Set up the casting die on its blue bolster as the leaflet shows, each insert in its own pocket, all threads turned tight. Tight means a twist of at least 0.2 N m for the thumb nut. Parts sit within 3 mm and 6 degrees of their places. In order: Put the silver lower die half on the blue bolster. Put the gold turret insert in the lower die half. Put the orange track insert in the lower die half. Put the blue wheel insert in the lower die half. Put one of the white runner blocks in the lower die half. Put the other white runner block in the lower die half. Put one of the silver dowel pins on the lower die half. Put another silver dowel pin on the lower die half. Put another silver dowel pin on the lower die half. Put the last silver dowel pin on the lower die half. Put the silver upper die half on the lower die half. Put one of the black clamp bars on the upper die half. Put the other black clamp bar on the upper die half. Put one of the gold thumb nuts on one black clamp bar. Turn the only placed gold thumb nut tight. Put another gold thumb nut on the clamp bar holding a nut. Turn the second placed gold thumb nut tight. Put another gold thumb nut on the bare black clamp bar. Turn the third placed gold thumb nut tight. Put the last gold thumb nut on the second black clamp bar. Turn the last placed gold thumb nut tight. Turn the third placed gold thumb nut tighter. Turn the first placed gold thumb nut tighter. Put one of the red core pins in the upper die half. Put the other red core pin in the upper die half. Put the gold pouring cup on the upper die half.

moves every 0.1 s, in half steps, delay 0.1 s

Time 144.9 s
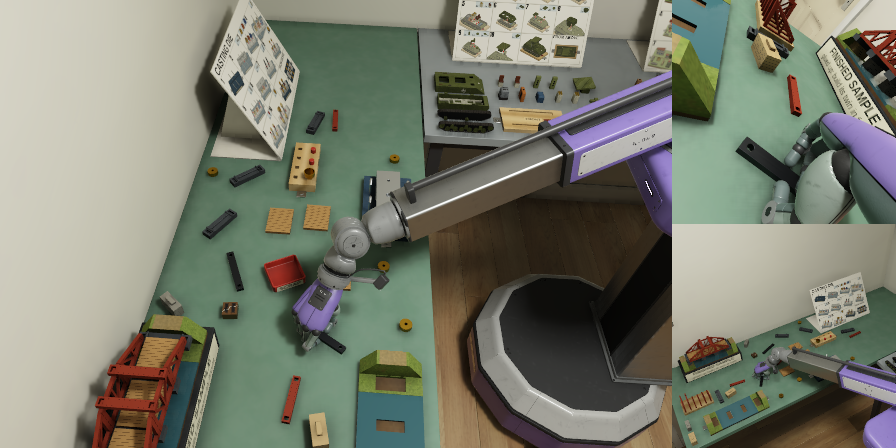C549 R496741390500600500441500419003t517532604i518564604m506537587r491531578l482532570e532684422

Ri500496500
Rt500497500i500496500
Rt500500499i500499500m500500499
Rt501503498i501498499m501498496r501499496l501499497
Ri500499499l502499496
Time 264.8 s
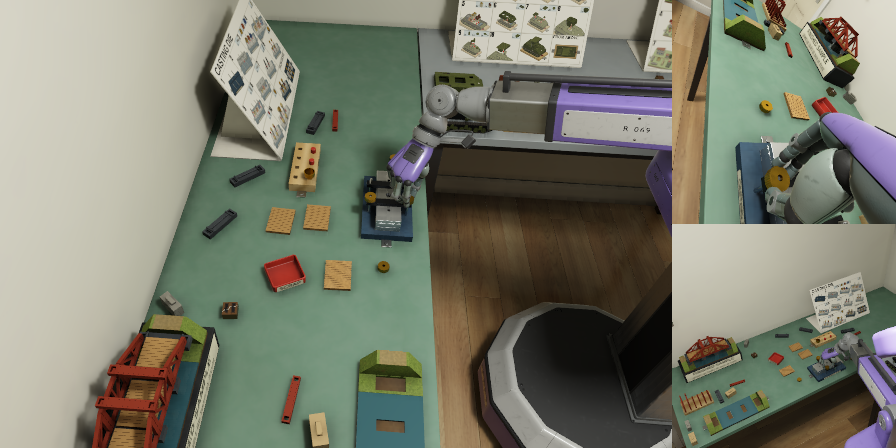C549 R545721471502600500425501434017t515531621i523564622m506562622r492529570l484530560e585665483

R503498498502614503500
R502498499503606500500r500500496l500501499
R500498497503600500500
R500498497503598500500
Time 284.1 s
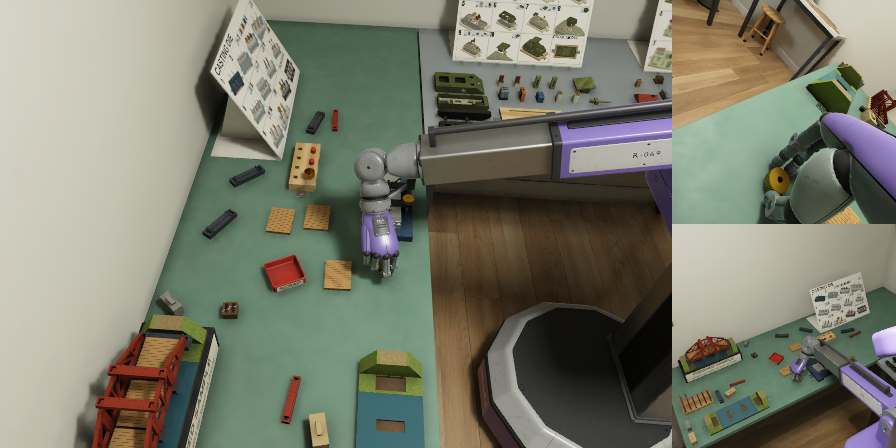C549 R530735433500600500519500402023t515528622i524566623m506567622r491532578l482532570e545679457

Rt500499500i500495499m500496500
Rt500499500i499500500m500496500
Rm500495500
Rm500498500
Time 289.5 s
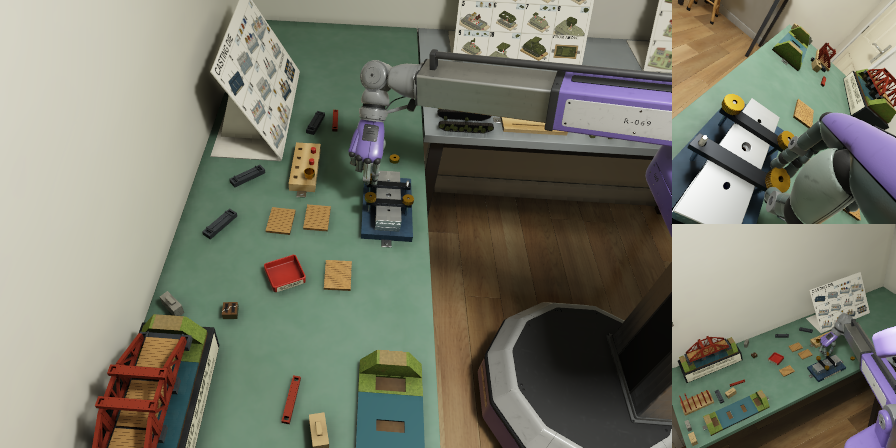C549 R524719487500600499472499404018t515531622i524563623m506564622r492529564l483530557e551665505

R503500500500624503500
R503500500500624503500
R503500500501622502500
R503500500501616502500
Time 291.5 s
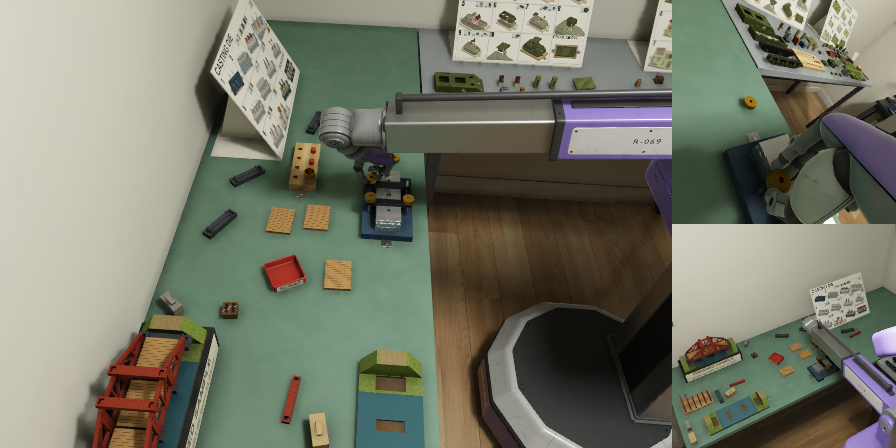C549 R524720487499600500586500550017t515530622i524562622m506564622r492529564l483530557e526665468

hold
Rt501511497i499496499m500492497r500500498
Rt501508498i499497500m500493498
hold
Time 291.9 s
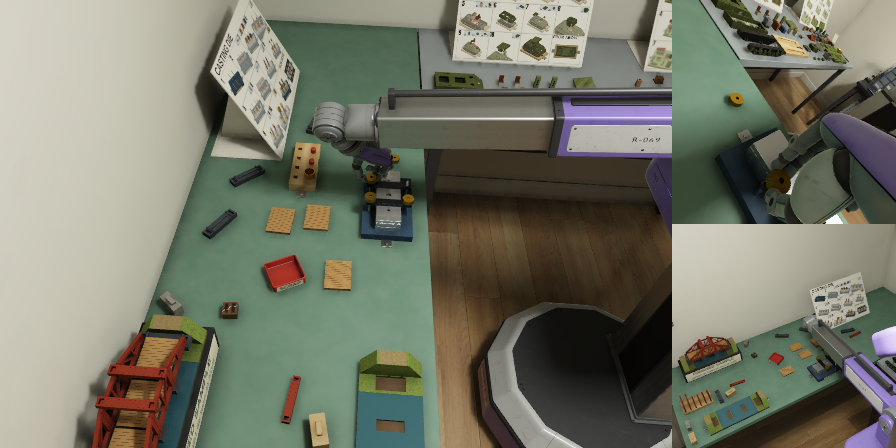C549 R524720487501600500593499536017t514530622i524562622m506563622r492529564l483530557e524666470

R503498500500498500500t501505499i500498500m500496499r500500499
R503500500501494502500t500501500i500500499m500500499r500500501
R504500499501492502500t500500499i500501500m500501500
R503500500501490502500i500503500
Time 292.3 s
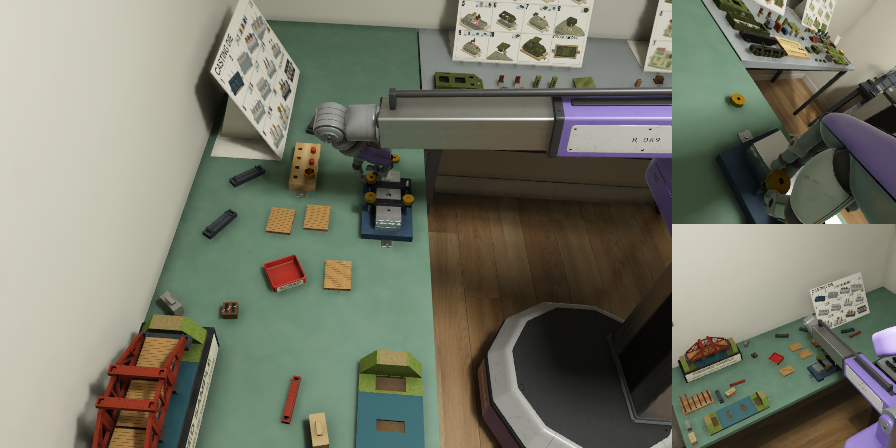C549 R524720487500600500593500538019t514529622i524562623m506564623r492529564l483530557e524666469

R502500499501470502500t500500499i500504500m500501500r500500499
R499500498498432501500t500499500i500501500m500502500
R500498497500398500500t500496500i500503499m500505499
R502496499501380502500i500502500m500504500
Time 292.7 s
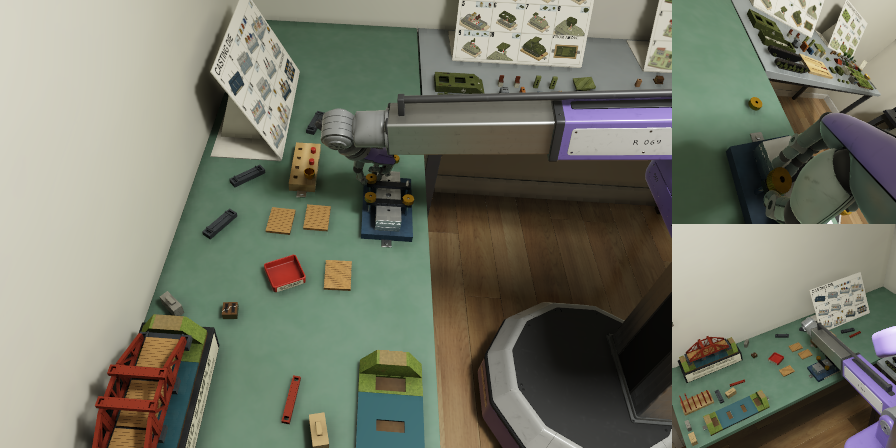C549 R524720487500600499577501564023t514527621i524565623m506566623r493529565l483530557e528666465

R503496498501376502500t500498500
R504496499501376502500i500502500r499500504l500501504
R504498502501376502500i500502500m500501500r499501509l500500505
R504496502501376502500i500502500l500501509
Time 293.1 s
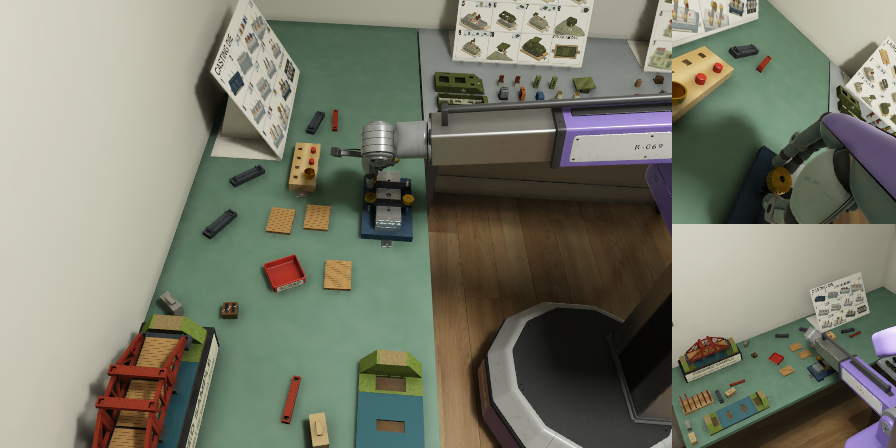C549 R524720487501600499505501600029t514525621i524568623m506570623r492529567l483531559e548665457

R504496502500378503500i500502500l500500505
R504498499500376503500r500501503l500501504
R504498502501380504500r500501503l500501502
R502496503501386504500r500501503l500501502
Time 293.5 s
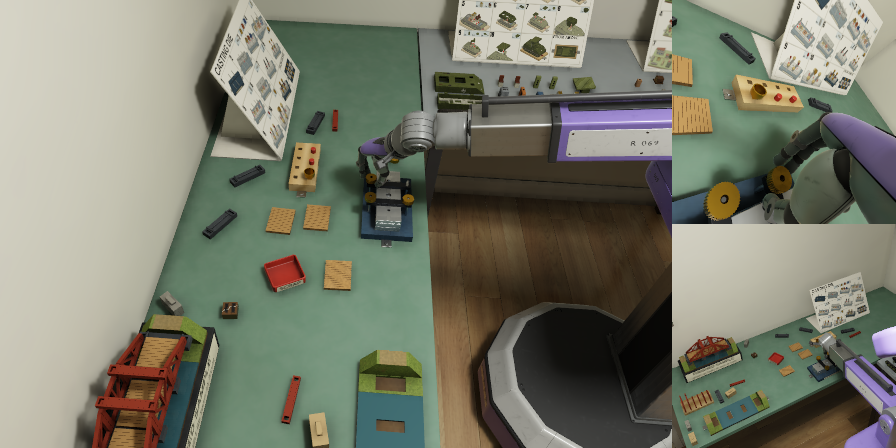C549 R524720487502600499438502578030t514525621i524570623m506570623r492530574l482531565e568664463

R504494505498392504500r500501503l500501502
R502496503498394504500l500501504
R501496504498394504500
R500496503497388502500l500500503
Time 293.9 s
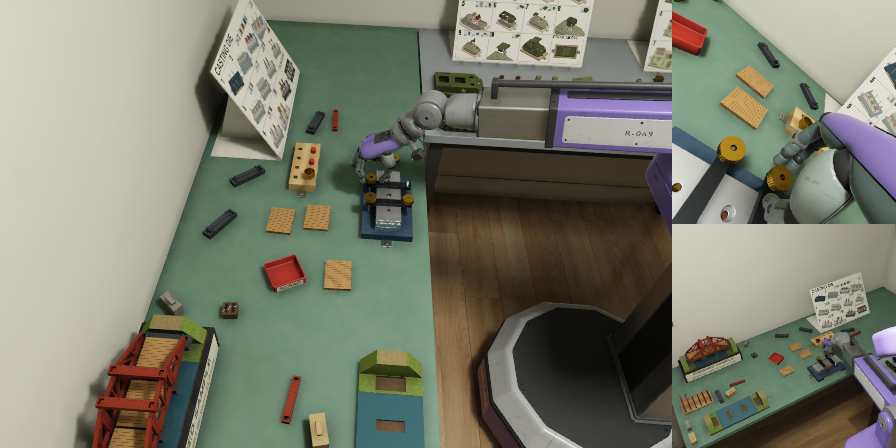C549 R525720487501600501400501507030t514525621i524570623m506570623r492531578l482532569e576665478

R500496503497382502500
R498496504497378502500
R500496503497376500500
R500496503497376500500
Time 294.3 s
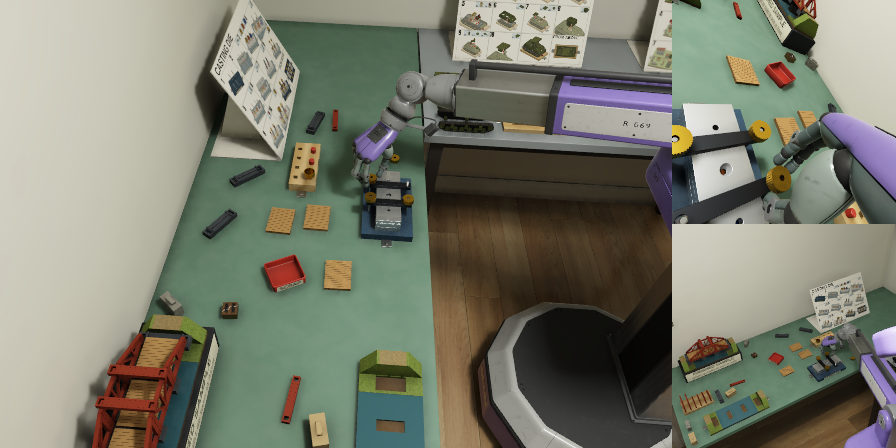C549 R525720487500600501425501433030t514525621i524570623m506570623r492531578l482532570e568665496

R500496503497378500500
R500496503499378498500
R498498501499376498500
R500498500500376497500
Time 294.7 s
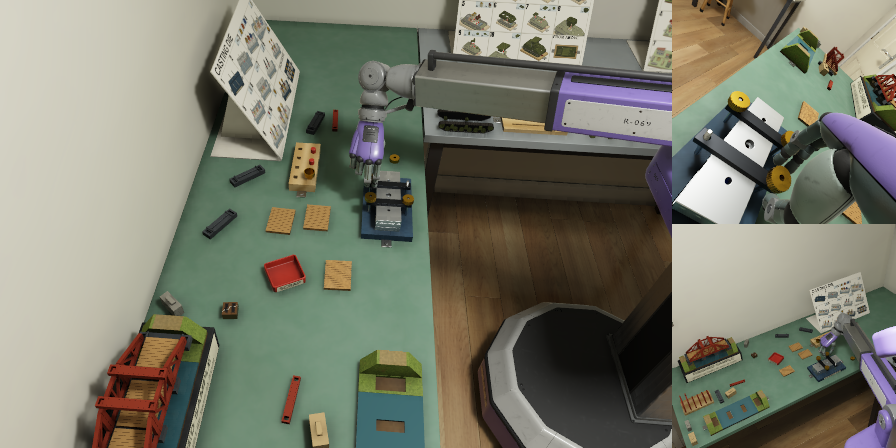C549 R524720488499600501498501400030t514525621i524570623m506570623r492531578l482532570e547665505

R500496497499378496500
R502496496499414496500
R500496497499460498500
hold
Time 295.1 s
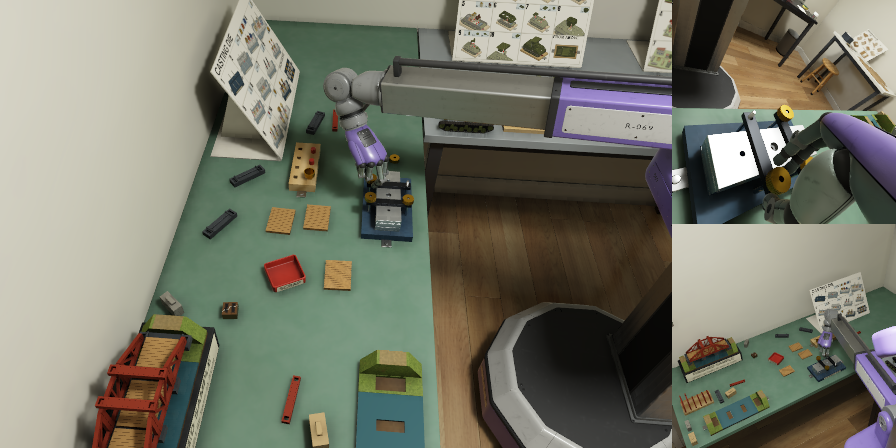C549 R524720487499600500561500421030t514525621i524570623m506570623r492531578l482532570e529666499

hold
hold
R503498500500504497500t501502500i500499500m500498500
R503498500500508497500t501504500i500496500m500496500
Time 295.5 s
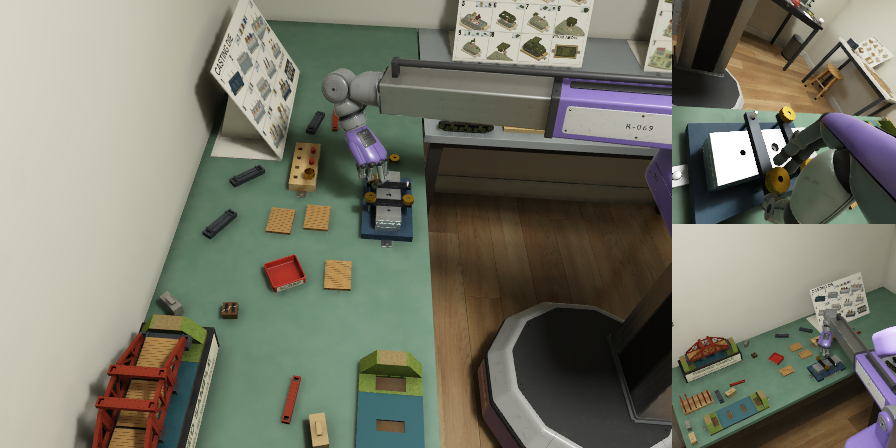C549 R524720487499600500562500422030t514525621i524570623m506570623r492531578l482532570e528666498

R503498500502510499500i500497500m500496500
R503496500500510500500t500503500i500497500m500496500
R503496500500510500500t500500501i500497500m500496500
R503498500500518500500t500499500i500497500m500496500
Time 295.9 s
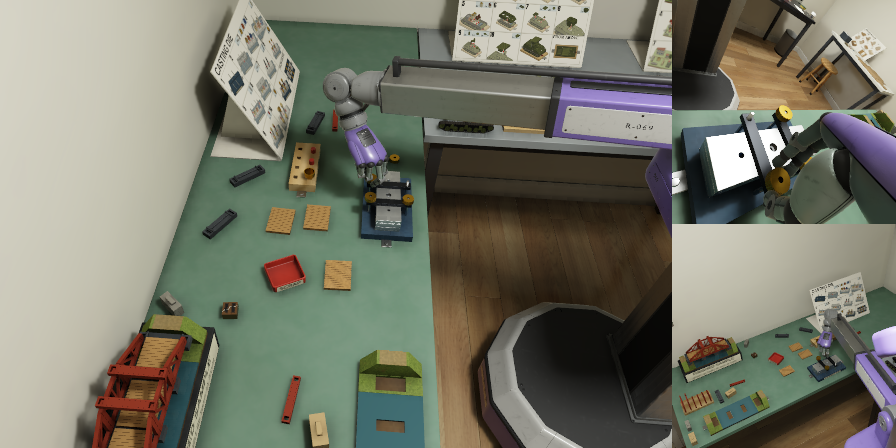C549 R524720487501600500557500418023t515528622i524567623m506565623r492531578l482532570e528666499

R501498502501552502500i500496500
R501498504501590502500t501505499i500500499m500499500
R502498503500614500500t501511497i499498499m500496498r500499496l501500498
R502498503498622501500t502516495i499494498m499492496l501499496
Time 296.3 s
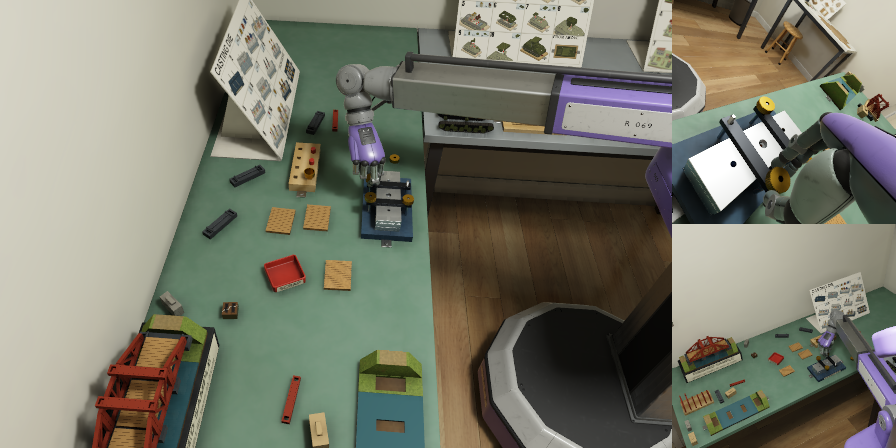C549 R524720487501600501520501402021t515529621i524565623m507565624r492531578l482532570e535665503

R503498500500624503500t502518493i499491498m499489495r500499496l502499496
R503498500500622503500i499491498r500499496l502499496
R503498500501622502500t501517494r500499496l502500496
R503498500501622502500r500499496l501499496
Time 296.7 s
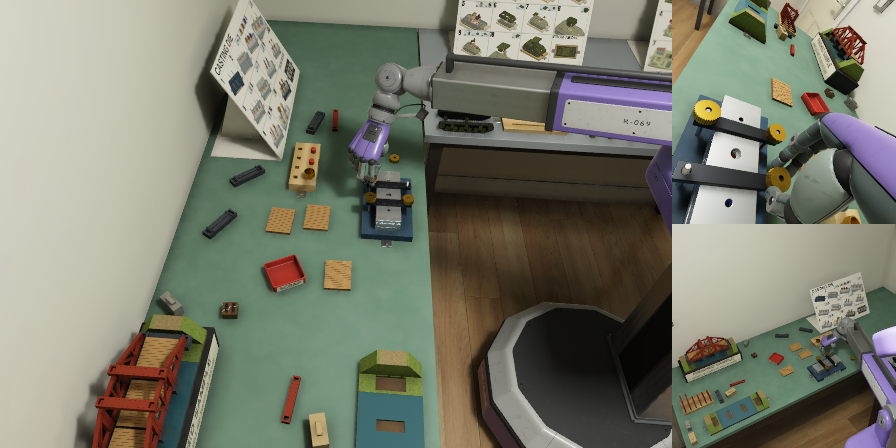C549 R524720487502600500441501419017t516532621i524564622m506564623r492530574l483531565e557665503

R503498500502622503500r500499496l501499496
R503498500502622503500r500499496l500499496
R503498500504616502500
R502498499504610502500r500499496
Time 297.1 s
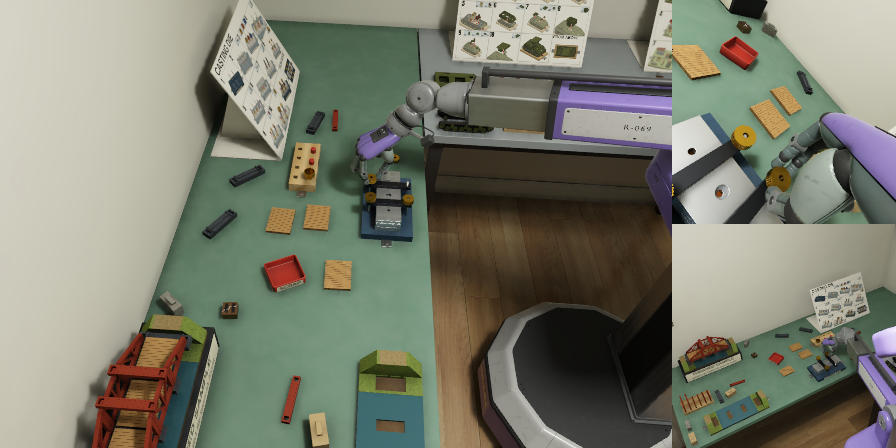C549 R525720487502600499401502487017t515532621i524564622m506565623r492529570l484530560e573665488

R502498499504606502500r500499496l500501499
R500498500504606502500
R500498500503608500500
R500498500503614500500i498491498r500500497l500501499
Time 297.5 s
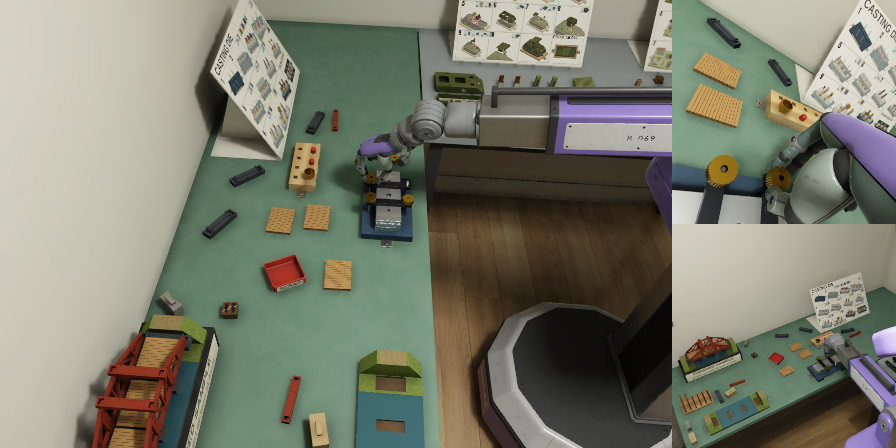C549 R525720487501600499412501548017t515532621i524564622m506565623r492528567l483530558e574664471

R500498500503620500500
R500498500504624499500
R500498503503624498500
R500498503503622498500
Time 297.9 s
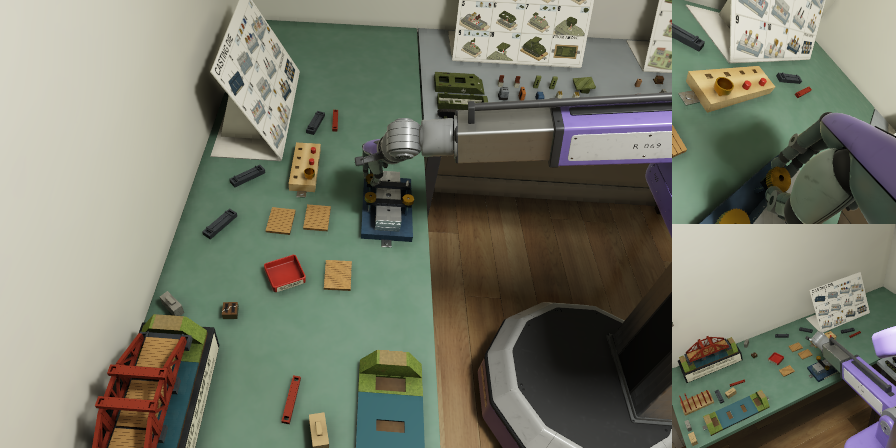C549 R524720487500600499482501598017t515532621i524564623m506564622r492528565l483531556e560665458

R501498502502622499500
R501498502500622497500
R501498502500622497500
R502498503500622497500
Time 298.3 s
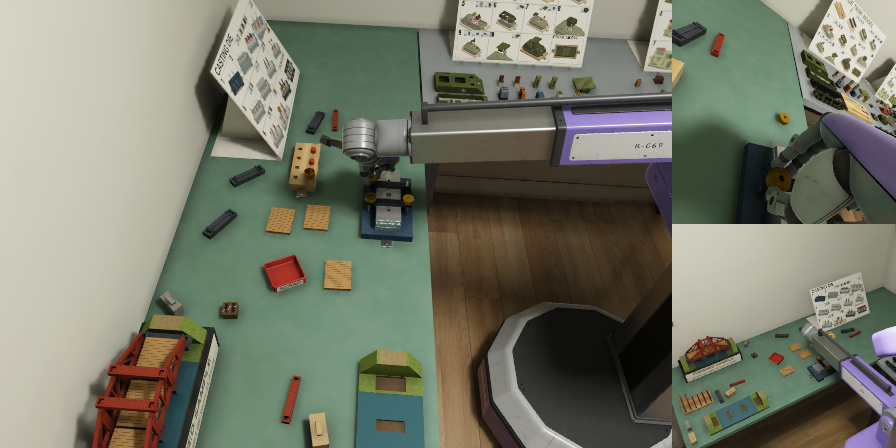C549 R524720487499600500560501580017t515532621i524563623m506564622r492528564l483531556e539665458

R505496504500602497500
R505496504498560497500
hold
R504498502499504498500t503519493i499493498m500491497r500501498
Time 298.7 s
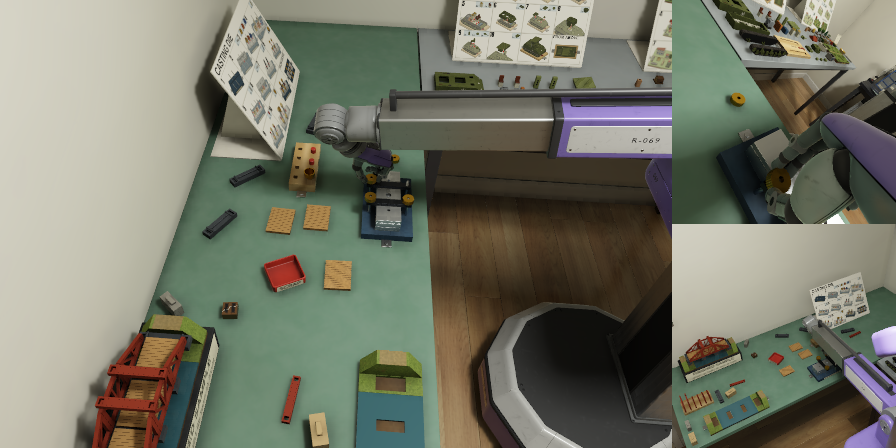C549 R524720487500600500593500536017t514531621i523563622m506564622r492528564l483531556e525666469

hold
Rt502515495i499494499m500493498r500501499
R504498502500496500500t501506499i499498500m500497499r499500500
R504498502500492500500t500499500i500501500m500500499r500499501
R504498502500490500500m500501500
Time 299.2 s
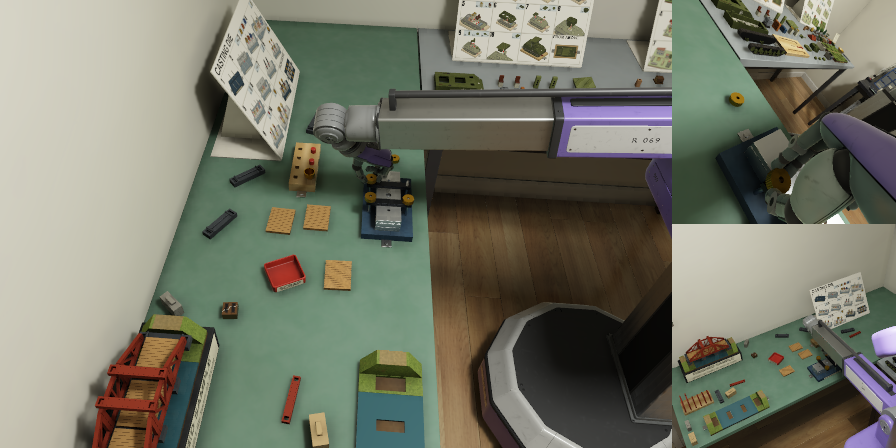C549 R524720487500600500593500537018t514530622i523563623m506564623r492528564l483531556e524666469

R503498500500484500500i500501500
R502498499500452500500t500500499i500502500m500502500
R500498497500412500500t500499500i500503500m500503500
R500498497500386500500t500497500i500503500m500504500
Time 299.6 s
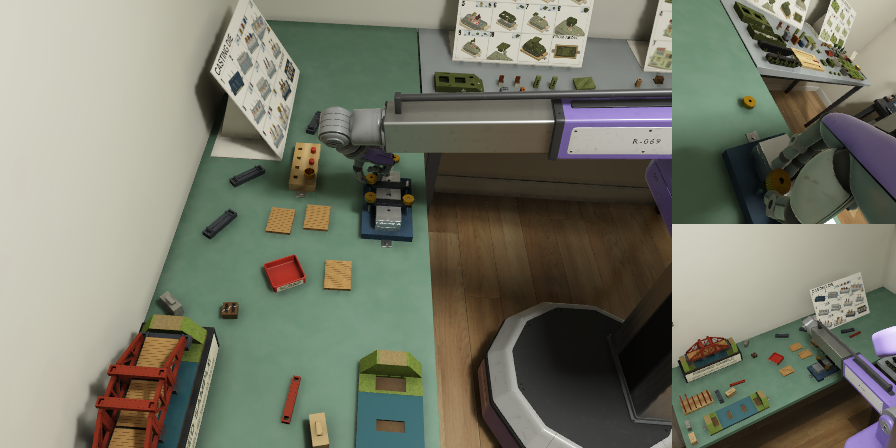C549 R524720487500600500583500556022t514528621i523565623m506566623r493528565l483531557e527666466

R502498499500378500500
R502498499500376500500i500502500r500500503l500499504
R503496500501376502500i500502500m500501500r499501506l500500504
R504496499501376502500i500503500l499500509
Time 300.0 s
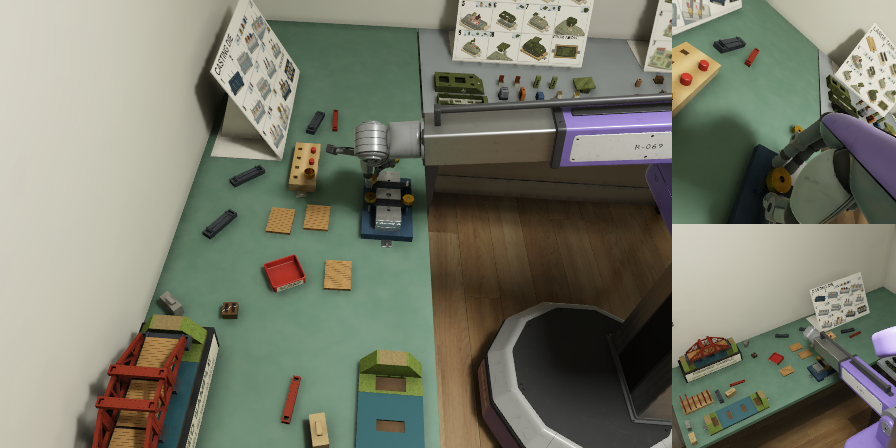C549 R524720487501600499516501599028t514526622i523567623m506569623r493528567l483531558e544665457

R506496501500378503500m500501500r499503507l500500505
R506498501500378503500l500501508
R504498502500378503500r500502505l500501506
R504496502500382503500r500501503l500501505
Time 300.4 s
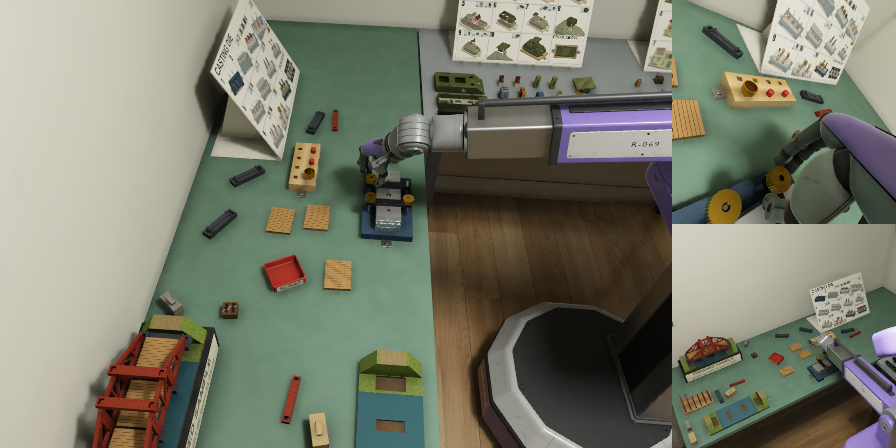C549 R525720487502600500438501579030t514525622i523570623m506570623r491530575l482531566e566665461

R502496503498388504500r500501502
R501496504498392504500l500501502
R501496504498392504500
R501496504497390502500
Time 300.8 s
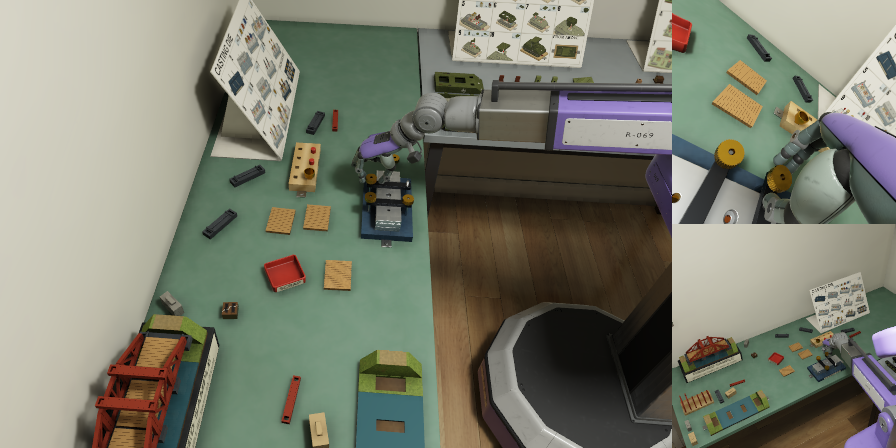C549 R525720487502600501401502515030t514525622i523570623m506570623r492532578l482532570e575665476

R500496503497386502500
R497496502496380501500
R498496501496378501500
R500496503497376500500
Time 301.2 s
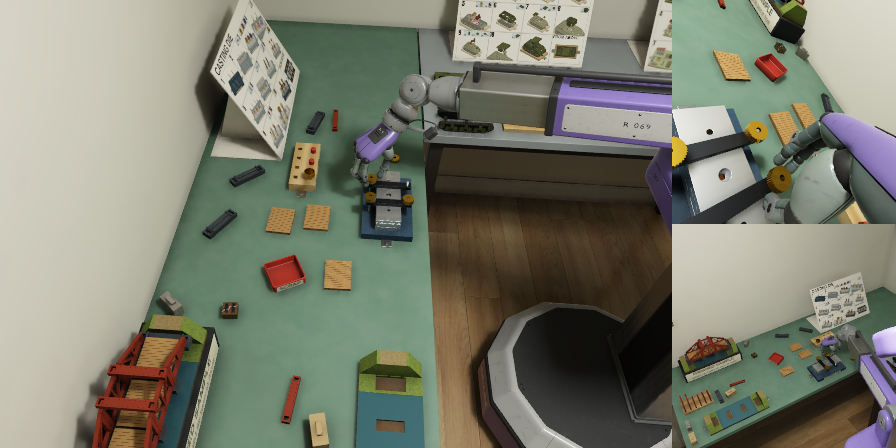C549 R525720487501600502413502451030t514525622i523570623m506570623r492532578l482532570e569665493

R500496503497376500500
R500496503496376498500
R498496501496376498500
R500498500498378497500
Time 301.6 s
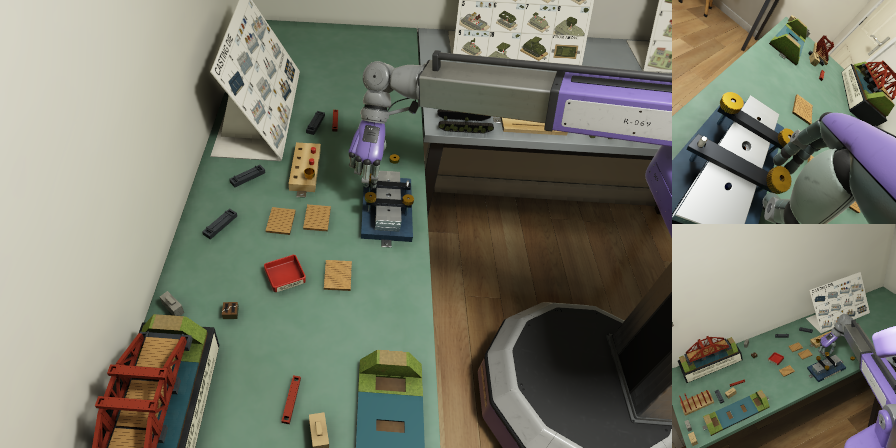C549 R525720487500600501488501401030t514525622i523570623m506570623r492532578l482532570e550665504

R500498497499378498500
R500496497499394498500
R500496497499436498500
R502496499500476497500
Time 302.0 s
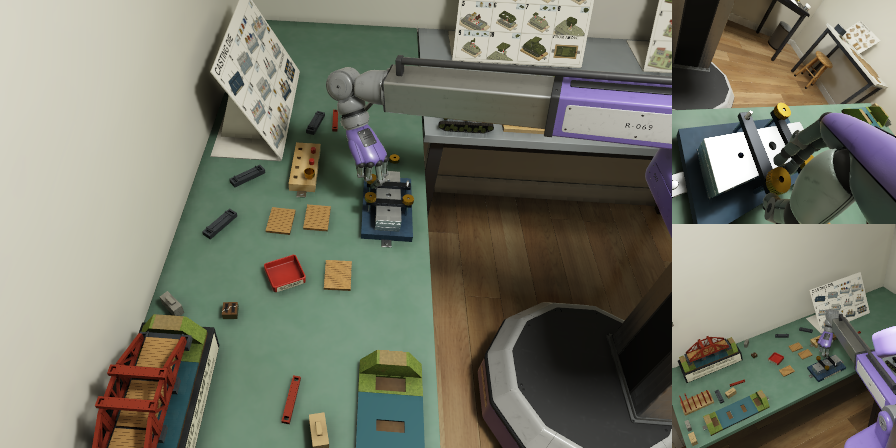C549 R524720487499600500559500419030t514525622i523570623m506570623r492532578l482532570e530666500

hold
hold
R501498502500504500500i500502500m500499500
R503498500500508500500t501504500i500498500m500496500
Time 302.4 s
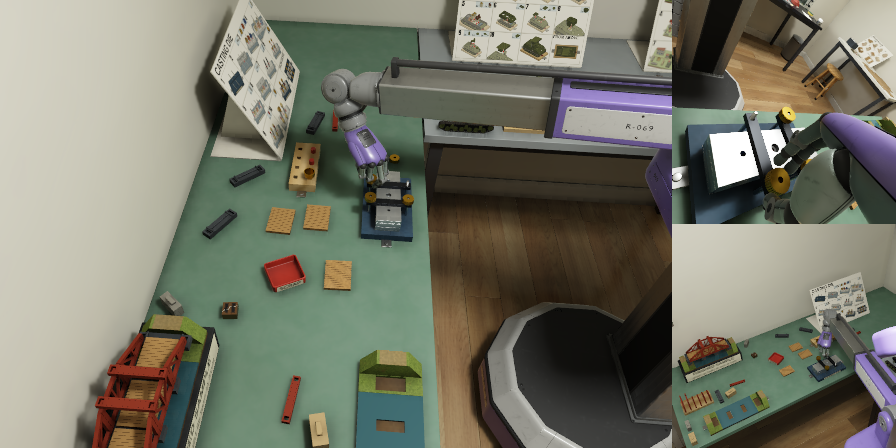C549 R524720487500600500562500422030t514525622i523570623m506570623r492532578l482532570e528666498

R503498500500510500500i500494500m500495500
R503498500500510500500i500491500m500495500
R500498500500510500500t500499500i500497500m500495500
R502498499500516500500i500497500
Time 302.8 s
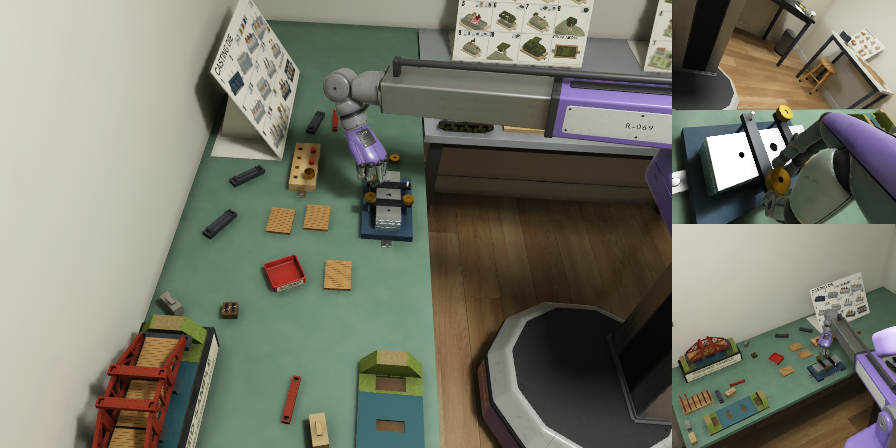C549 R524720487500600500557500418022t515528622i524564623m506565623r492532578l482532570e529666499

R501498502500552500500t501504499i500499500m500498499r500499499
R501498504500590500500t501512497i499496499m500496498r500499496l501499497
R502498506500616500500t502518494i499493498m500492496
R502498503500620503500t502518493i498490497m499489495r500499496l502499496
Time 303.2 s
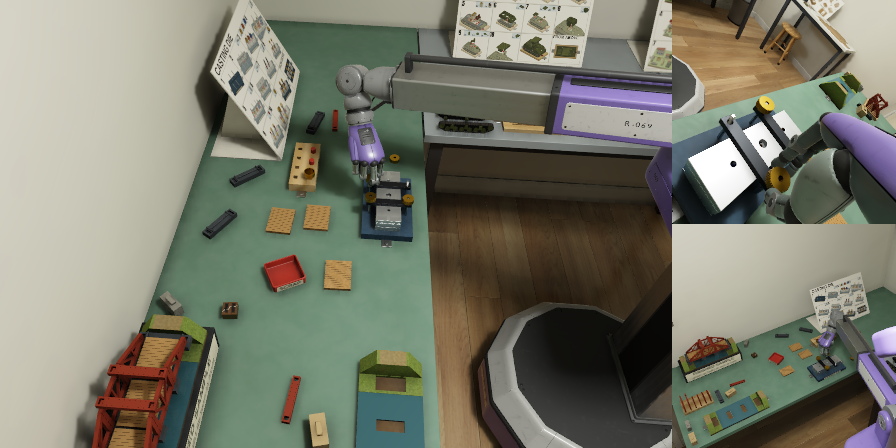C549 R524720487501600500519500402019t515531621i524564623m506565623r492531577l482532569e535666503

R504498502500622503500t502516494r500499496l502500496
R503498500501622502500r500499496l502500496
R503496500501622502500r500499496l501499496
R503496500501624502500r500499496l501499496
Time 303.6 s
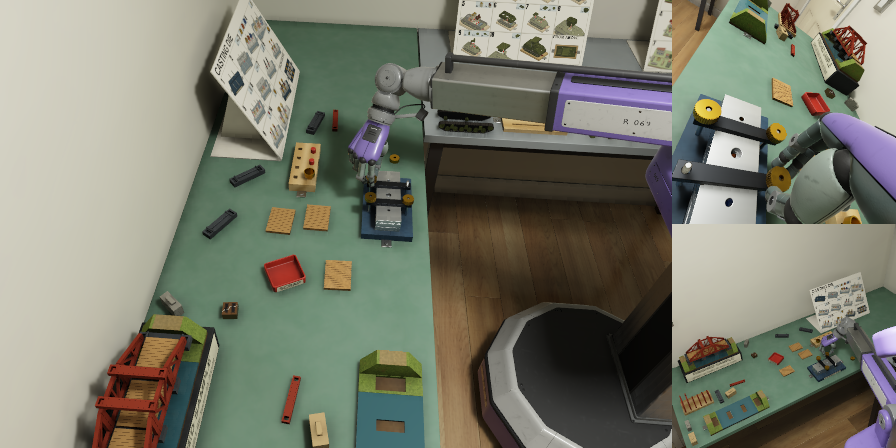C549 R524720487502600500442501419017t515532621i523564623m505563622r492530572l484531563e556666503

R503498500502624503500t501516494m501492497r500499496l500499496
R503498500502622503500r500499496
R502496499502614503500r500499496l500500498
R502496499504610502500r500500496
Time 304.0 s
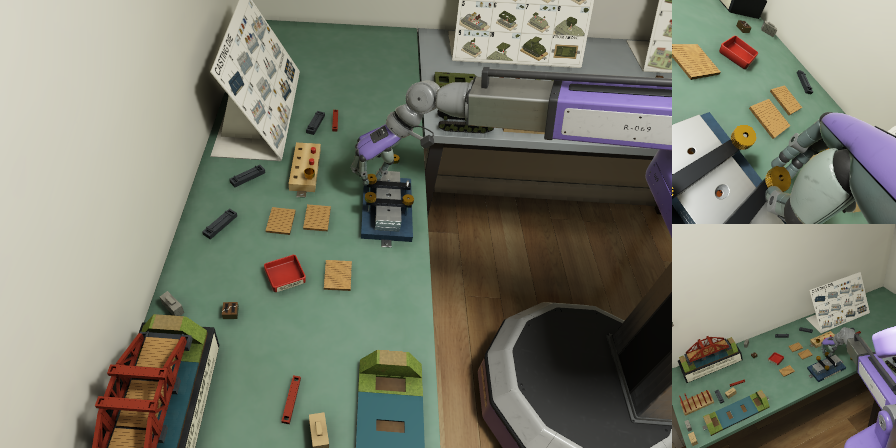C549 R525720487502600499401501487017t515532621i524564623m506563622r492529568l483530559e573665488

R502498499503606500500
R502498499503606500500r500500497l500501499
R500498500503608500500
R500498500503614500500
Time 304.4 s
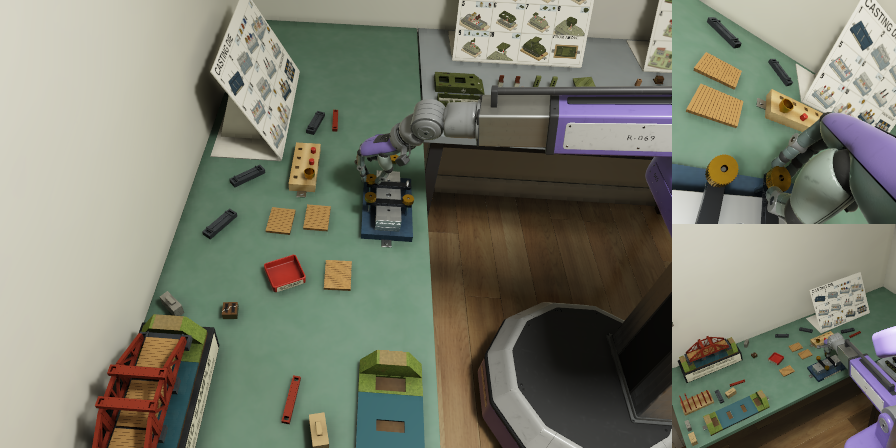C549 R525720487501600498417502556017t515532621i524564623m506564622r492529565l483530557e574664471

R500496500504620499500
R500496500504624499500
R498498501504624499500
R500498503503622498500
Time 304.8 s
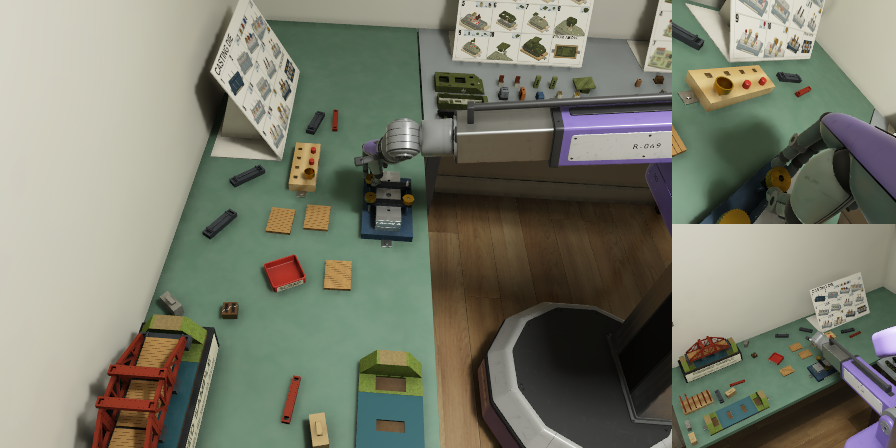C549 R524720487500600499482501598017t514532621i524564622m506564622r492528565l483531557e560665458

R500496503500622497500
R500496503500622497500
R501498502500622497500
R502498503500622497500
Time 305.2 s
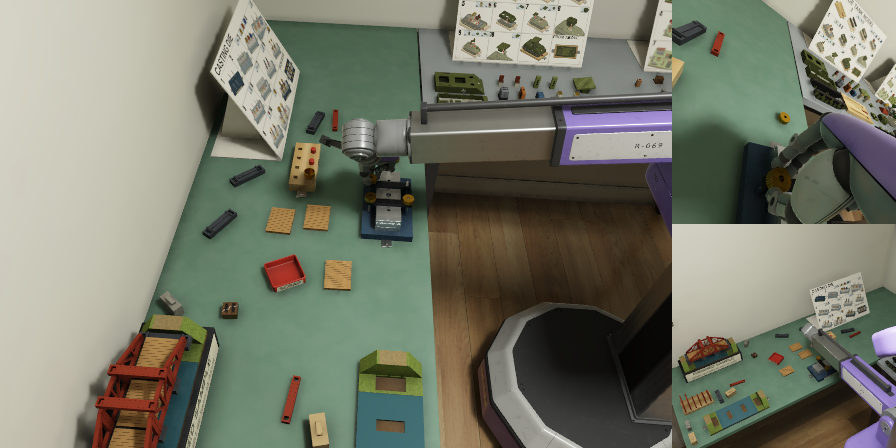C549 R524720487499600500560501580017t514532621i524563622m506564622r492528565l483531557e538666458

R505496504500602497500
R505496504500560497500t504516494r500500498
hold
hold
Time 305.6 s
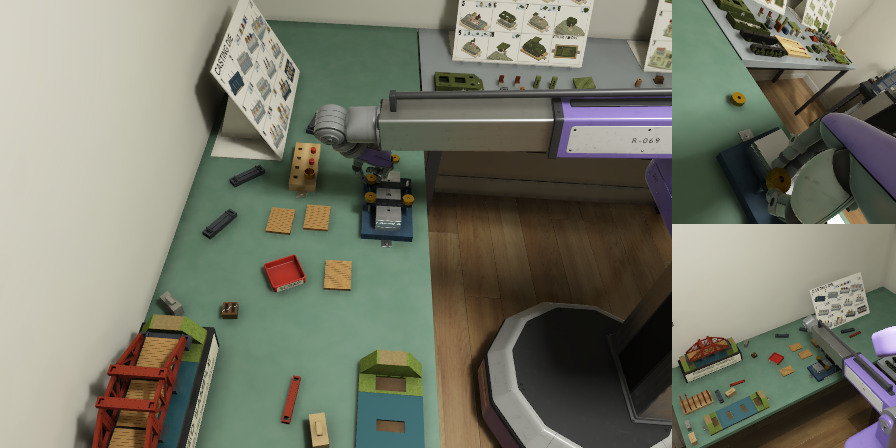C549 R524720487500600501593500536017t514531621i523563622m506563622r492528564l483531557e525666469

hold
R504496502499496498500t502510497i499495499m500496498r500500499
R504496502500492500500t500501500i500499500m500499500r499500500
R504496502500490500500t500499500i500501500m500501500r500500501
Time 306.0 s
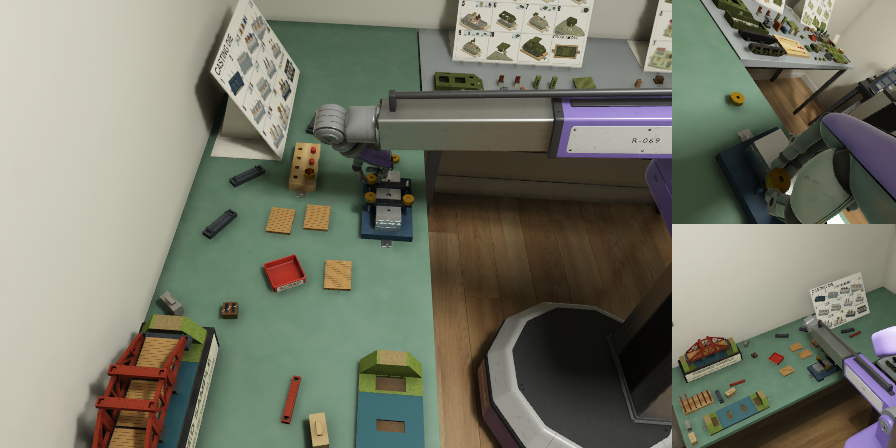C549 R524720487501600500593499537018t514530621i524563622m506563622r492528564l483531557e524666469

R501496502500484500500i500501500m500501500r500500501
R500498500500448500500t500501499i500502500m500502500r500500499
R499500498500408500500t500500499i500502500r500500499
R500498497500384500500t500498500i500503500m500503500
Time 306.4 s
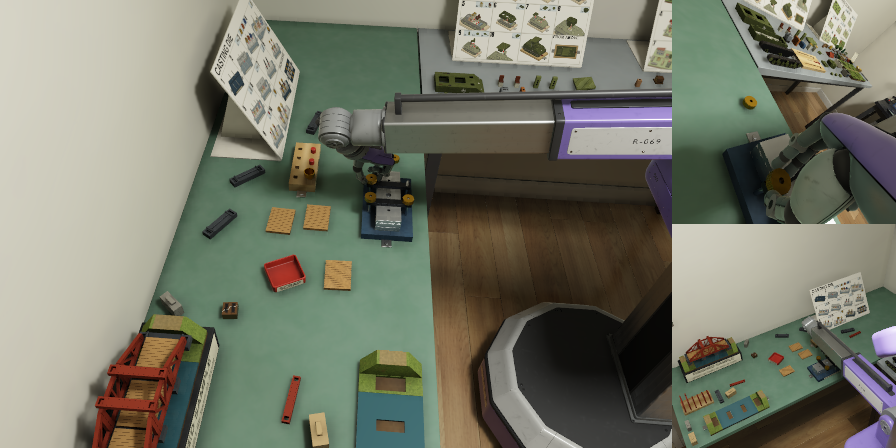C549 R524720487500600500586500550021t514528621i524564622m506565622r492528565l483531557e527666466

R502498499500378500500i500502500
R504498499500378500500r500500501
R504498499501378502500t500499500i500501500m500502500r500500503l500500502
R504496499500378503500t500499500i500502500m500502500r499501506l500500508
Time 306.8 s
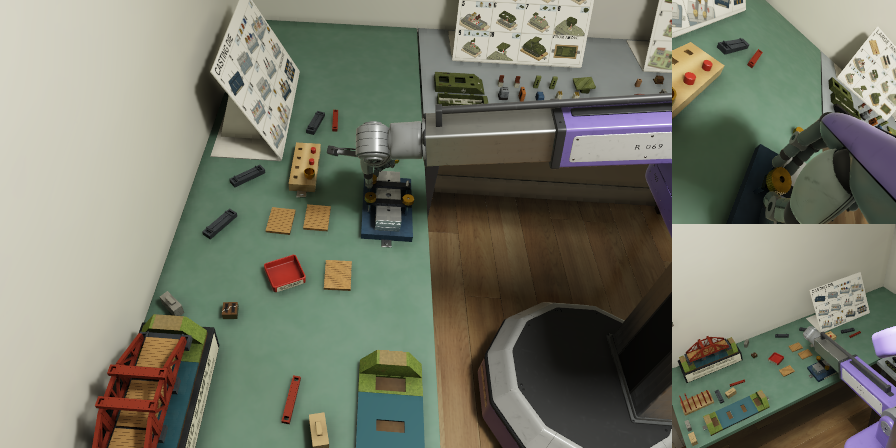C549 R524721487502600499514500599026t514527621i524567622m506568623r492528565l483531557e545666457

R504496502500376503500i500503500l500500506
R504496502500376503500t501499501r499503506l500501509
R504496502500378503500r500502505
R504496502498384504500m500501500r500502504
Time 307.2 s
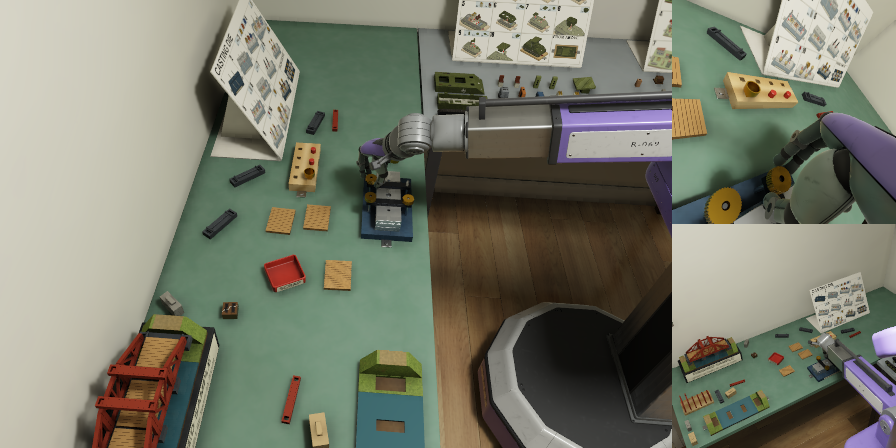C549 R524720487502600500436501577029t515525622i524570622m506570623r492530573l482531565e566665462

R502496503498390504500r500500502
R501496504498394504500r500500502l500501502
R501496504498394504500l500501502
R501496504497392502500l500501502
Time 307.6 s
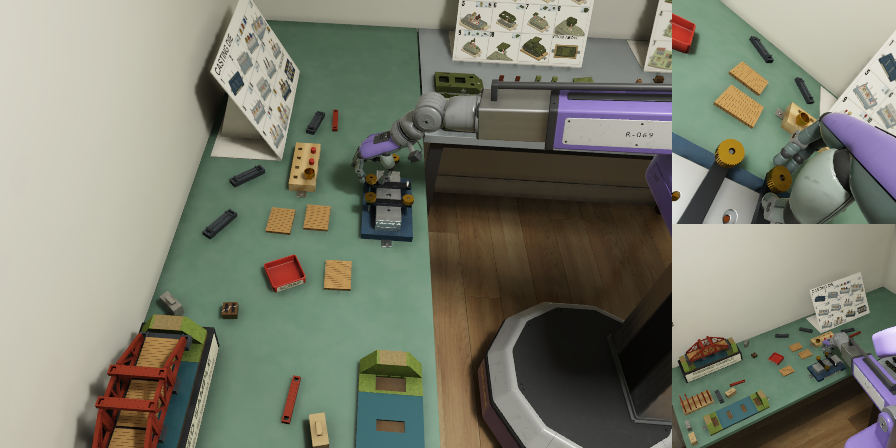C549 R525720487502600501401502513030t515525622i524570622m506571623r492531577l482532568e575665477

R500496503497384502500l500500502
R498496501496378501500
R498496501496376501500
R500498503497376500500
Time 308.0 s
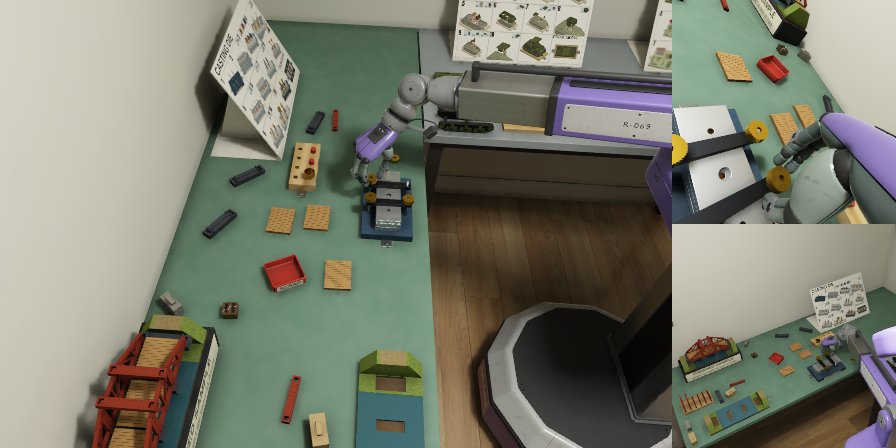C549 R525720487501600501414501449030t515525622i524570622m506571623r492531578l482532570e569665494

R500498503497376500500
R500498503497376500500
R498496501496378498500
R500496500498376497500
